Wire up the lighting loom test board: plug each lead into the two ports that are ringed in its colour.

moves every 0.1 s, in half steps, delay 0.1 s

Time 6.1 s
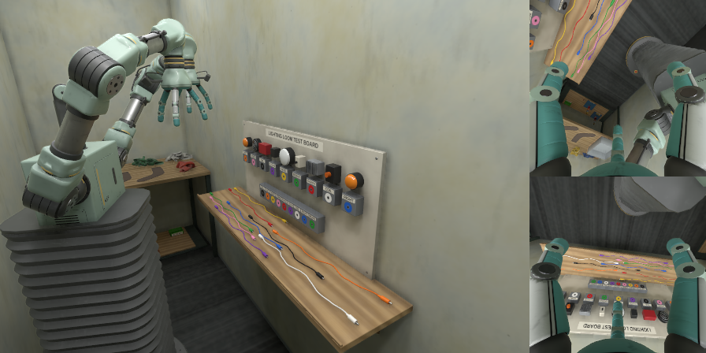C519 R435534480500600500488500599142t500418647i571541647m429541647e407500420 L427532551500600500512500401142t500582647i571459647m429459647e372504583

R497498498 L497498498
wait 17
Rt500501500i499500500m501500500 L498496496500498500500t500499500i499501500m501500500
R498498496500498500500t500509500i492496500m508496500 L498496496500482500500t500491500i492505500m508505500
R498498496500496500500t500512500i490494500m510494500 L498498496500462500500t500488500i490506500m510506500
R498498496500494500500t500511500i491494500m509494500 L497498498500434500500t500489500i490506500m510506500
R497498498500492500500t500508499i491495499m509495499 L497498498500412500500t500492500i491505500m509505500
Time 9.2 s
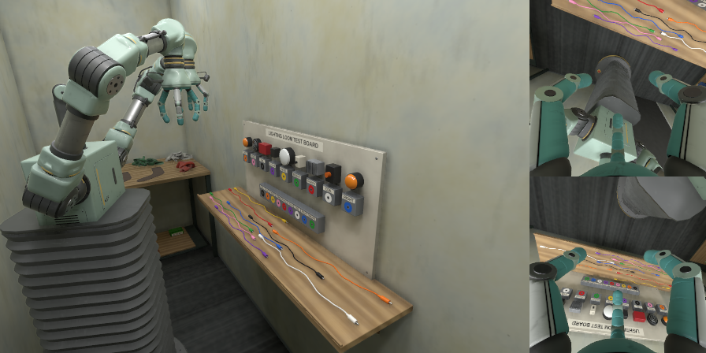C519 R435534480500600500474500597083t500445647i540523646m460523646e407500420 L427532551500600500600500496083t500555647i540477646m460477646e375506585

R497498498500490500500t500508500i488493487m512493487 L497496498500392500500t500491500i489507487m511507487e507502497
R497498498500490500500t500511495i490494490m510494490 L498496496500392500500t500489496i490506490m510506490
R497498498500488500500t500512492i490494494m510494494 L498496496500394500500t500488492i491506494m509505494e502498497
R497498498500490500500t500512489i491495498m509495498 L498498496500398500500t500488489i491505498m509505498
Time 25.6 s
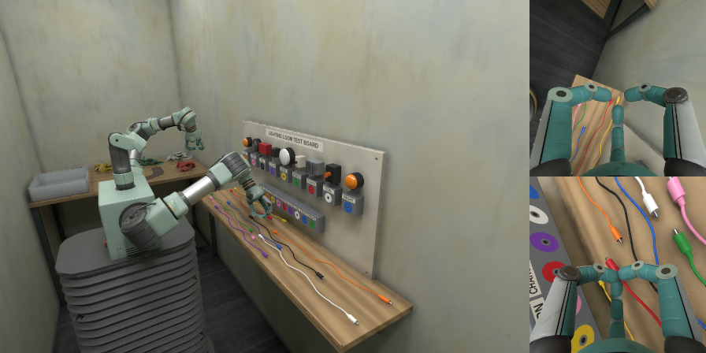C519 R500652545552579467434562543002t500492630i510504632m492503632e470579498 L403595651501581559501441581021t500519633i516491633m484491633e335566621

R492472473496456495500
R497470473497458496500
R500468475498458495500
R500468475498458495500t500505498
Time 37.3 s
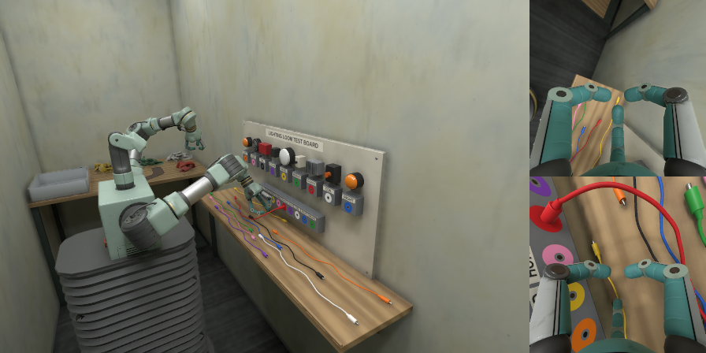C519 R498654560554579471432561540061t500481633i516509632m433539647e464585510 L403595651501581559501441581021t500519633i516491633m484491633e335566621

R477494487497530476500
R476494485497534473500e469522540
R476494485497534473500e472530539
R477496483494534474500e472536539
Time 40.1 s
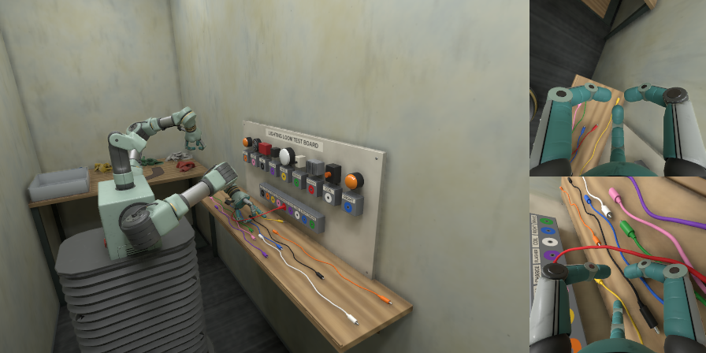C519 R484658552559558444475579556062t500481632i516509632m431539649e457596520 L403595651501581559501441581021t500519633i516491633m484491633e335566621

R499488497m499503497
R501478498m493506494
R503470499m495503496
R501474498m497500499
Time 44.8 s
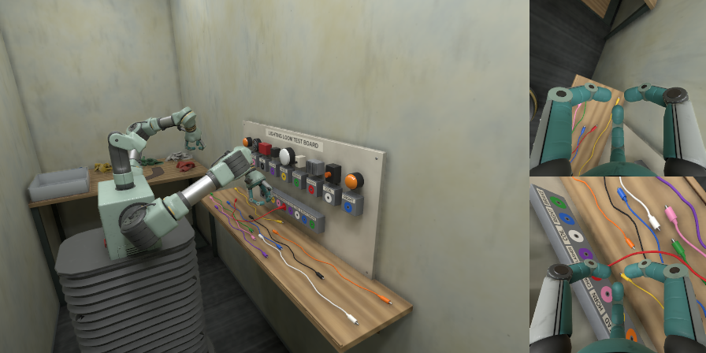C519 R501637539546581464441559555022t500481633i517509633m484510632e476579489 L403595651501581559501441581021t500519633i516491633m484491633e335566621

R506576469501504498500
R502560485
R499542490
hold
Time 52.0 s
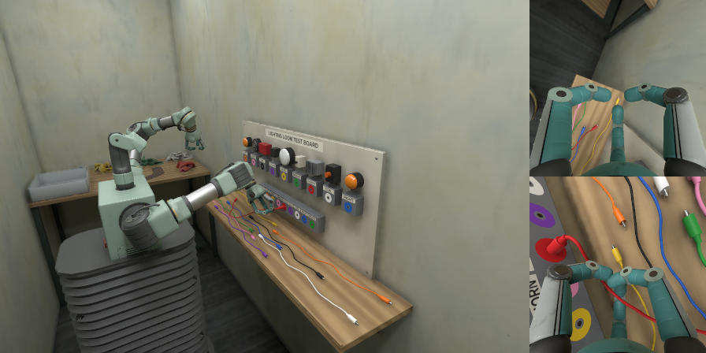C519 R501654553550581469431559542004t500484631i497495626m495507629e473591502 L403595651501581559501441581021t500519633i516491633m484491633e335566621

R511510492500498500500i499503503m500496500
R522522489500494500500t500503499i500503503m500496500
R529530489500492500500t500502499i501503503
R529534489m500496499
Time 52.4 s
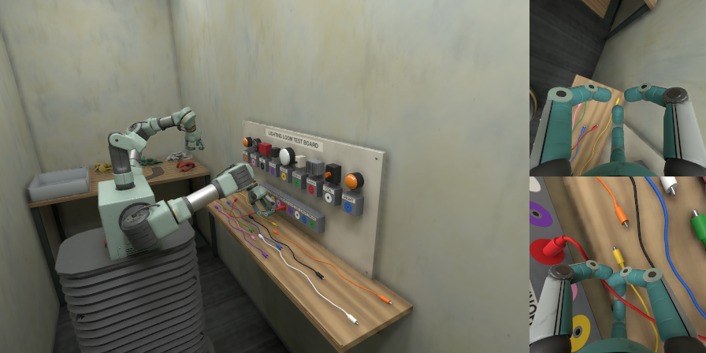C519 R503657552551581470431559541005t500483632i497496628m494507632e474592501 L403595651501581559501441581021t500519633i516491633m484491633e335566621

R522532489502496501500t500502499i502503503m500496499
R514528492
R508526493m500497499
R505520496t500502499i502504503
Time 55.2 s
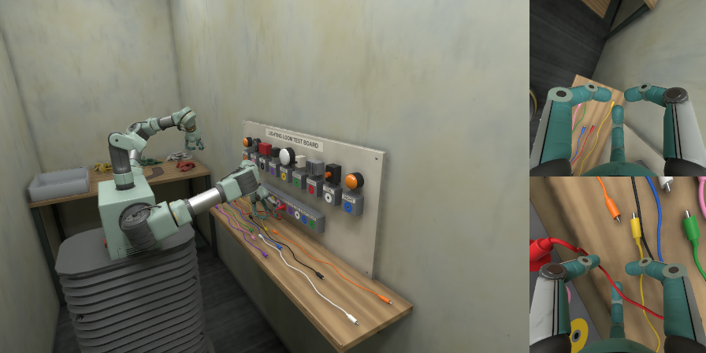C519 R500657552534592482418539542061t500456647i531517643m468518643e480594493 L403595651501581559501441581021t500519633i516491633m484491633e335566621

R474488497511498522500t500499499m492506503
R474486497512498520500
R476486498512498520500
R475486500511498522500t500499500
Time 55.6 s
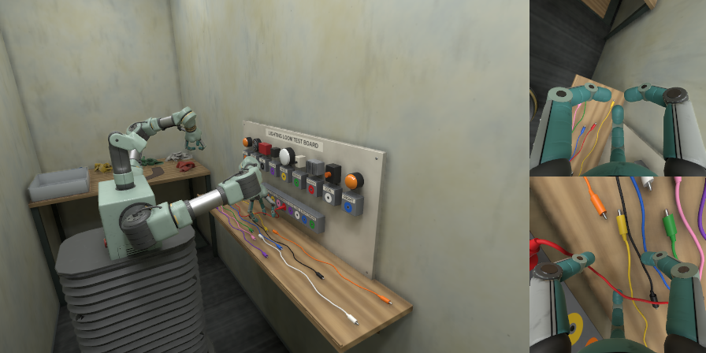C519 R495655553522597489414525544075t500455646i540523646m460524646e482595488 L403595651501581559501441581021t500519633i516491633m484491633e335566621

R476488498511498522500
R478488499512498520500
R480488498511498517500
R485490498507498513500
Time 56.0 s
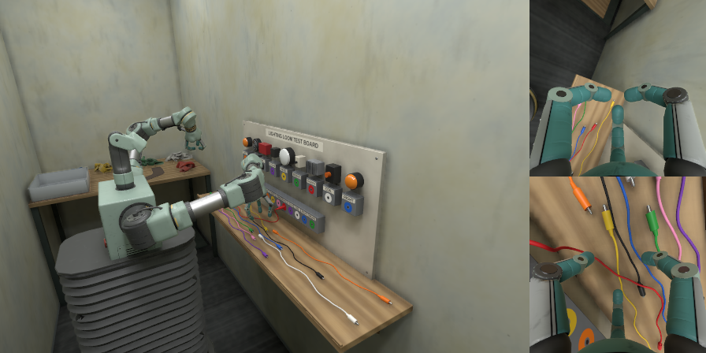C519 R491653553510599495411511544076t500454646i540523646m460524646e484597485 L403595651501581559501441581021t500519633i516491633m484491633e335566621

hold
R495496497503500504500
R496496498
R496492498
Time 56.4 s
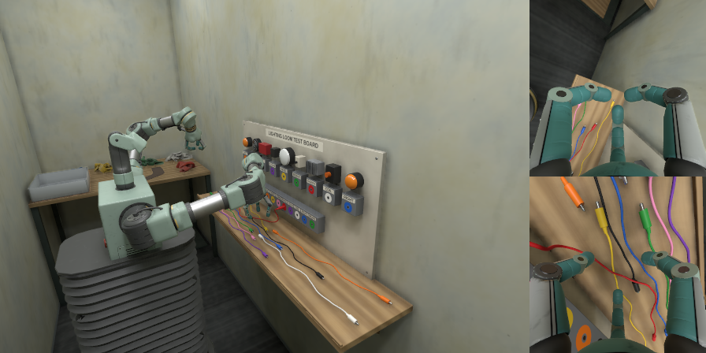C519 R490653553506600497410507543076t500454646i540523646m460524646e485597484 L403595652501581559501441581021t500519633i516491633m484491633e335566621

R496486500
R494476503
R492470507
R488466509
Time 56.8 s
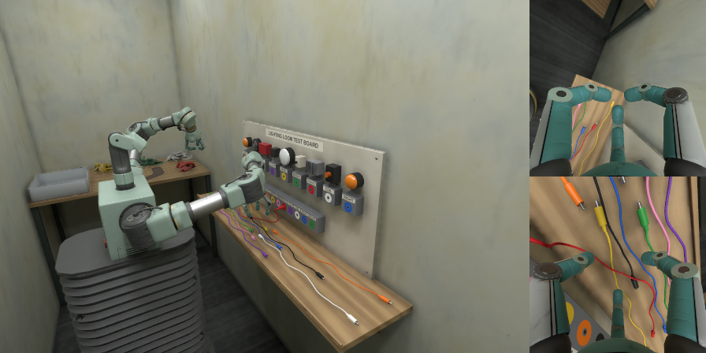C519 R489650554506600497410507544076t500454646i540523646m460524646e484595485 L403595651501581559501441581021t500519633i516491633m484491633e335566621

R488466509
R488464509
R492466507
R493474505
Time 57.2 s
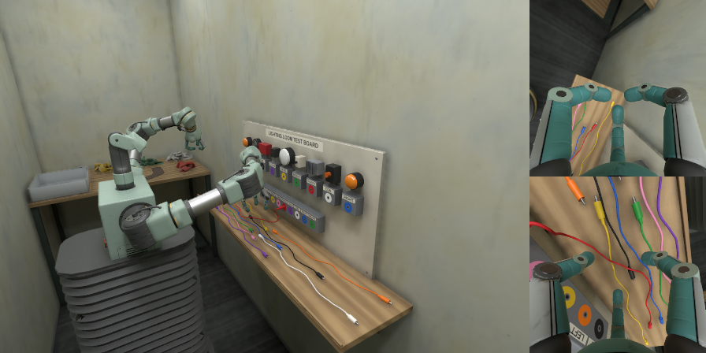C519 R487644556506600497410507544076t500454646i540523646m460524646e482591487 L403595651501581559501441581021t500519633i516491633m484491633e335566621

R495484502
R496490500
hold
R498494499
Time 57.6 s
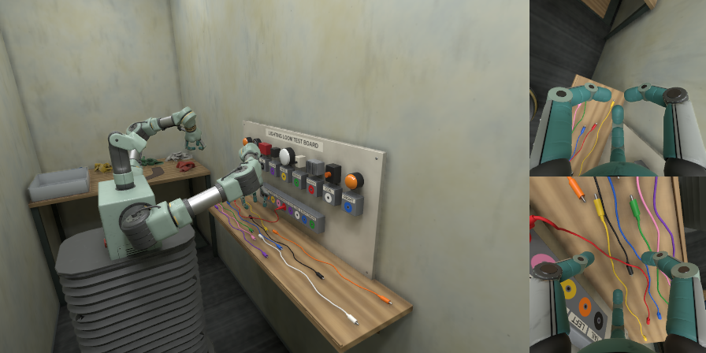C519 R486642557506600497410507544076t500454646i540523646m460524646e481590488 L403595651501581559501441581021t500519633i516491633m484491633e335566621

hold
hold
hold
R498492495498502499500t500504498i497498498m503498499
R498486495497506496500t500509493i490494489m510494490
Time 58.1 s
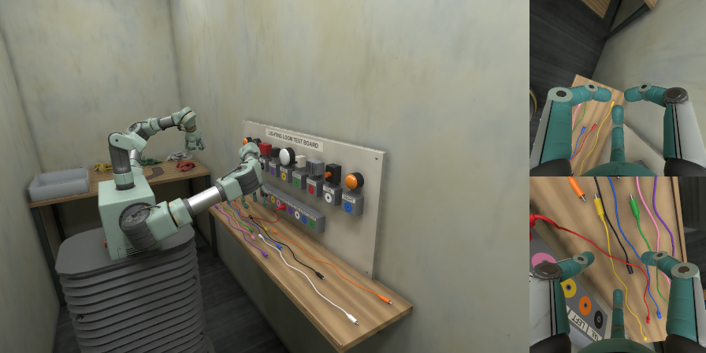C519 R486641557506600497410507544075t500455646i539523646m460523646e481590488 L403595651501581559501441581021t500519633i516491633m484491633e335566621

R501476494496512491500t500512488i488493486m510494489
R502468492493518487500t500512488i490494489m511493488
R505462487491524484500t500510493i491494495m510494494
R508462482487530482500t500506497i491494499m510494497
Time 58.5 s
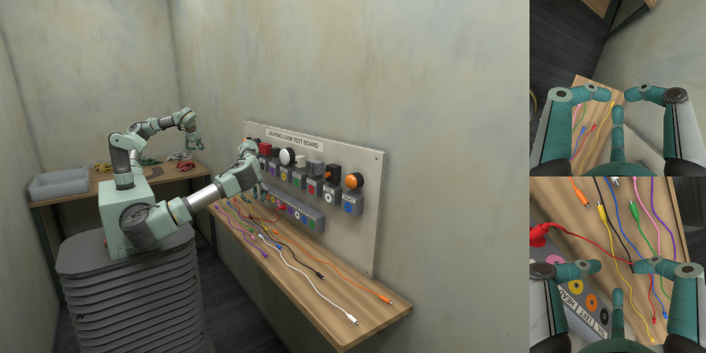C519 R487637556512599492416515552045t500469633i526515633m473515634e478585490 L403595651501581559501441581021t500519633i516491633m484491633e335566621

R517470473486532481500i490494499m509495499
R520480468484532480500t500502500i495498500m505497500
R523498467483532481500t500505500i496498500m504498500
R522512469483534481500t500508500e489504524
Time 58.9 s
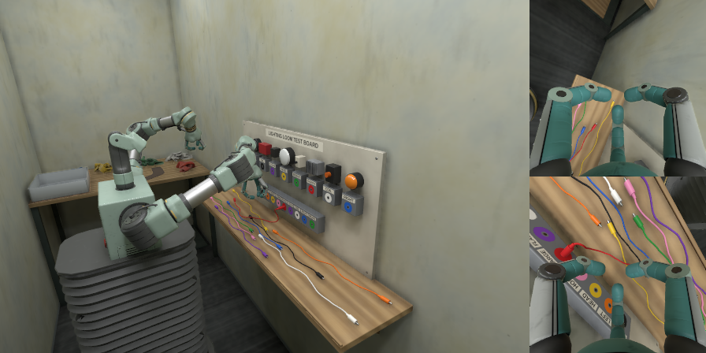C519 R491633551522596480430530565029t500474633i518510633m481511633e474579492 L403595651501581559501441581021t500519633i516491633m484491633e335566621

R516528475482534483500t500505500
R510540482482532483500t500504500m501499500
R505550491481532485500t500502498i495497497m505497497
R501554494480532487500t500502500i500500499m501500500
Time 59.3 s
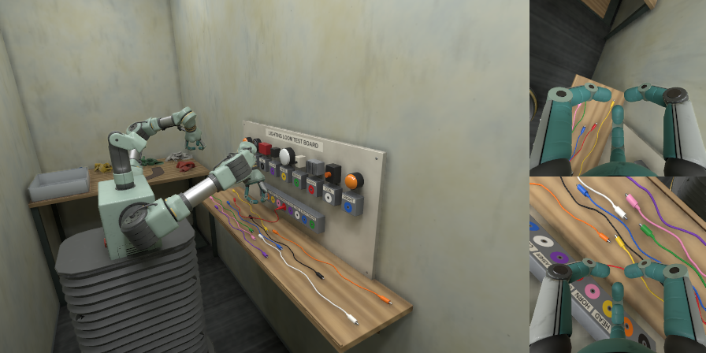C519 R493640547525590464448544573022t500480633i516509632m484509632e472583498 L403595651501581559501441581021t500519633i516491633m484491633e335566621

R502556496482530488500t500501500i501500500
R500556496482526490500m498501501
R502550496486522492500
R500542496488518493500
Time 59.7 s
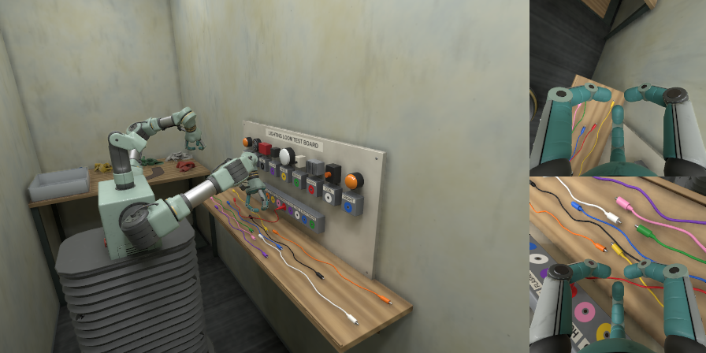C519 R494650547523584450464555576021t500481633i516509632m484509633e469590507 L403595652501581559501441581021t500519633i516491633m484491633e335566621

R500528496
R500516496495506497500
R500506496
R499504497
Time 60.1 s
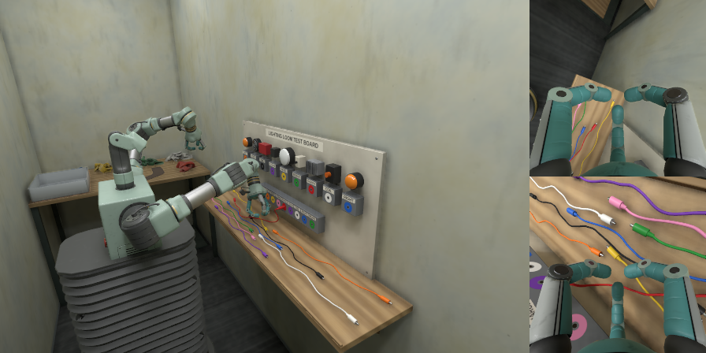C519 R494654547522581446470559575022t500481633i516509632m484509633e467593510 L403595651501581559501441581021t500519633i516491633m484491633e335566621

R497502496500502500500
hold
hold
hold
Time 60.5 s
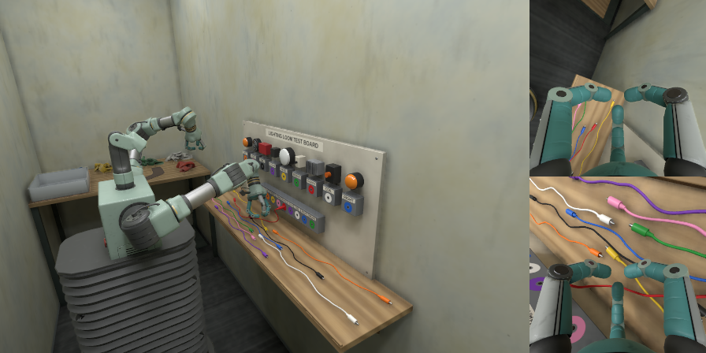C519 R494654547522581445470559575022t500481633i516509632m484509633e467594510 L403595651501581559501441581021t500519633i516491633m484491633e335566621

R504504484510502503500
R512512470519504506500
R519520453530506512500
R520524447534508512500
R519526449534508512500
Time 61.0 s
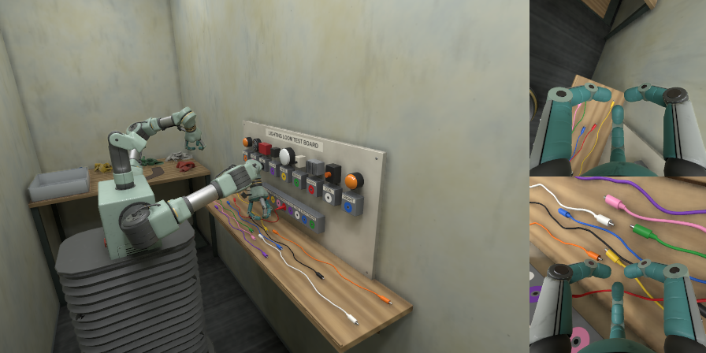C519 R496657542517588455470548582022t500481633i516509632m484509633e478595496 L403595651501581558501442581021t500519633i516491633m484491633e335566621

R517528457529508509500
R512526470518504508500
R507522483
R508514493502500501500
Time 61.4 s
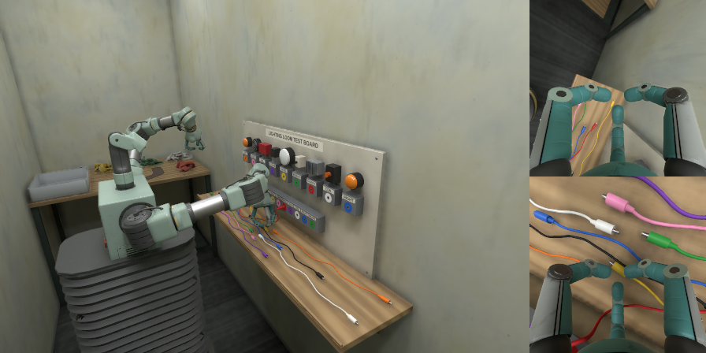C519 R499663536510595469471533590022t500481633i516509632m484509633e486601484 L403595651501581559501441581021t500519633i516491633m484491633e335566621

R513506501
R515500502
R512498502498500499500
R505496503492500498500
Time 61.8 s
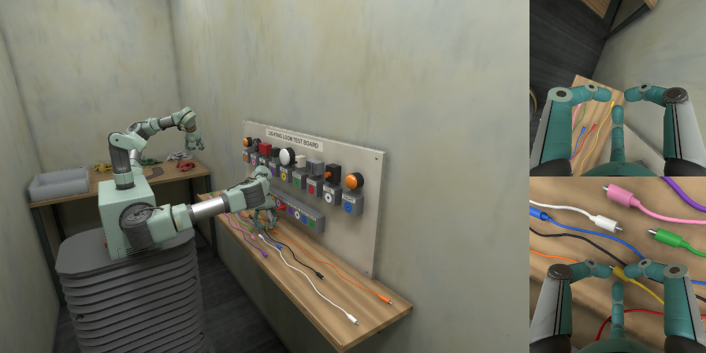C519 R501664536510595469471532590022t500481633i517509632m484509633e485602484 L403595652501581558501442581021t500519633i516491633m484491633e335566621

R499494506482500495500
R491494511473500492500
R490496515466500488500
R490498515466500488500
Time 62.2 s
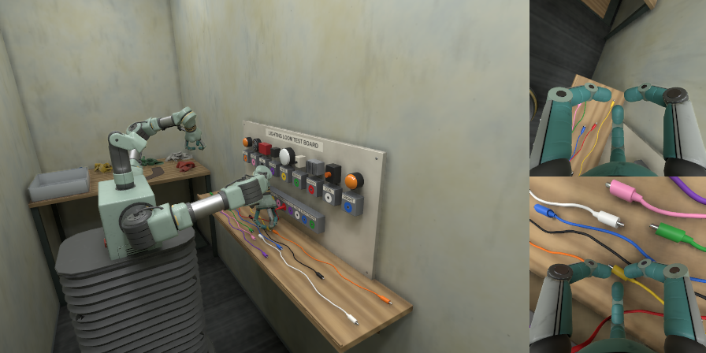C519 R501664537513590458472544586022t500481633i517509632m484509633e480600495 L403595651501581559501441581021t500519633i516491633m484491633e335566621

R491502511472500489500
R494504506482500492500
R495510502
hold
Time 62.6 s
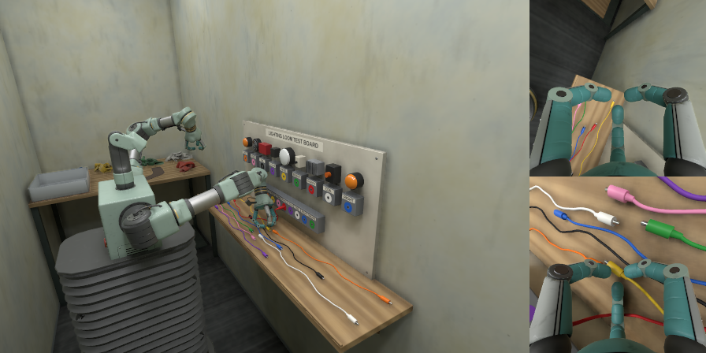C519 R500664539518581444475559577022t500481633i517509632m483509632e473600505 L403595652501581559501441581021t500519633i516491633m484491633e335566621

Ri500501501
Ri500503501
hold
Ri500504502
Rt500504500i497501502m504499501
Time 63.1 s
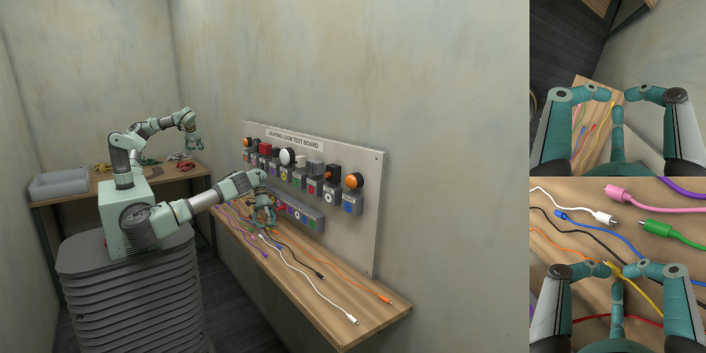C519 R500664540518581444475559577021t500481633i516507632m483509632e473600505 L403595651501581559501441581021t500519633i516491633m484491633e335566621

R500504496t500505500i496500501m504498500
Rt500505500i496499501m505498500
R501504494t500505500i495499500m505498500
R500504491t500504500i495499500m505498500
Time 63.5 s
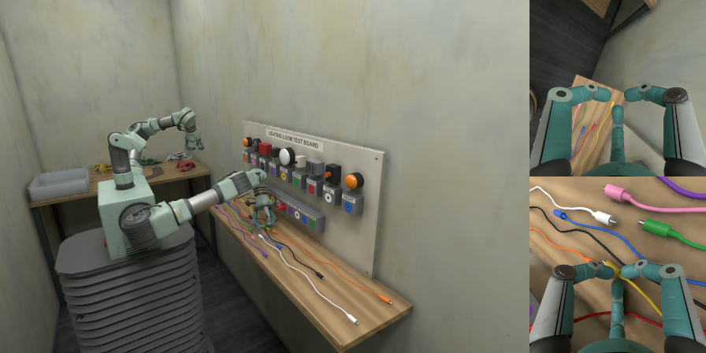C519 R500665540518581444475559577011t500486633i513505632m488506633e473601505 L403595652501581558501441581021t500519633i516491633m484491633e335566621

Rt500499500i495499500m505498500
R499506493i500501500m505497500
Rt500500499i499500499m501499499
R500506496t500504498i495498497m505497496
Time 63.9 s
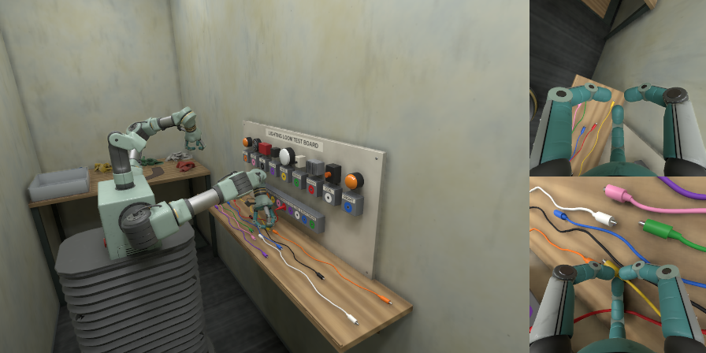C519 R500665539519581444475559577008t500486632i511505632m491504634e473601505 L403595652501581558501441581021t500519633i516491633m484491633e335566621

R498506495
hold
R499502493
R499496493t500503500i494498497m505498496
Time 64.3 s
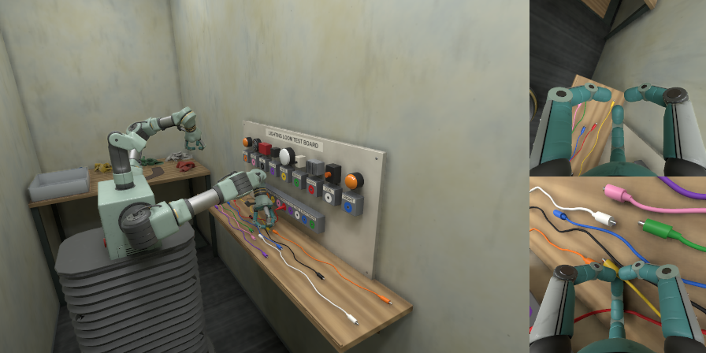C519 R500665539519581444476559577005t500489630i510504632m491504633e473601505 L403595651501581559501441581021t500519633i516491633m484491633e335566621

R496480491
R491464491t500503500i493497495m507497495
R488452489t500503499i492497494m508496494
R487452491t500504498i491496493m509496493
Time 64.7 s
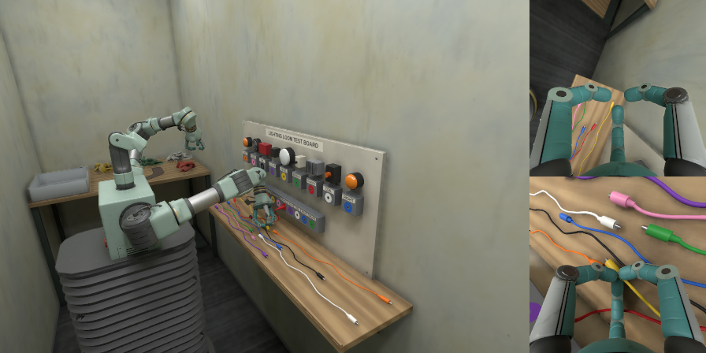C519 R499660538518581444475559577003t500492630i510503632m491503632e474597504 L403595651501581559501441581021t500519633i516491633m484491633e335566621

R490466492t500503499i490497494m510496493
Rt500503499i490496494
Rt500504498i489496492m511495492
Ri488496492m512495491
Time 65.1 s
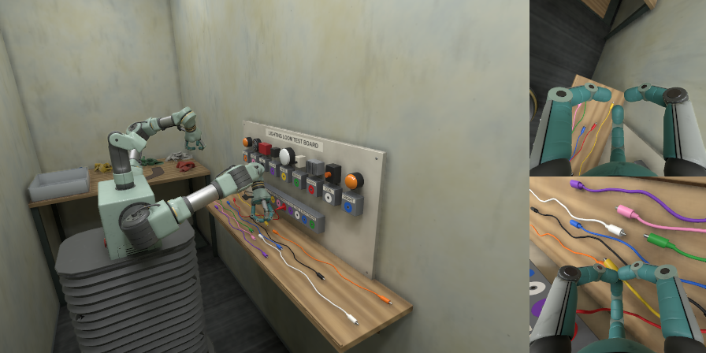C519 R498656538518581444475559577002t500493630i509503632m491503633e473594503 L403595651501581559501441581021t500519633i516491633m484491633e335566621

Rt500504498
hold
hold
R497494496500496500500t500504498
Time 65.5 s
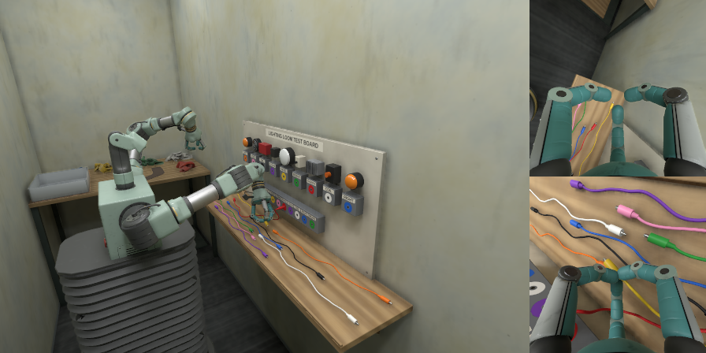C519 R498656538518581444475559577001t500493630i509503633m491503633e473594503 L403595651501581559501441581021t500519633i516491633m484491633e335566621

R497488496500490500500
R496480498500482500500
R496472498498476499500i488495491
R494464499498468499500
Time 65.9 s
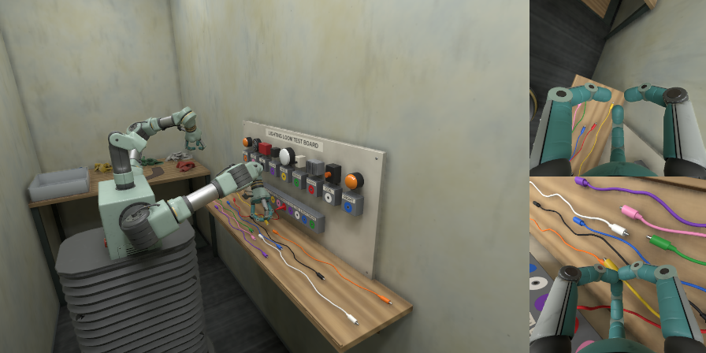C519 R498654538523580445469559574001t500493630i509503633m491503633e473591502 L403595651501581559501441581021t500519633i516491633m484491633e335566621

R494458499498462499500
R494456499498458499500e499466481
R494456499496456498500e500468479
R495456497496456498500
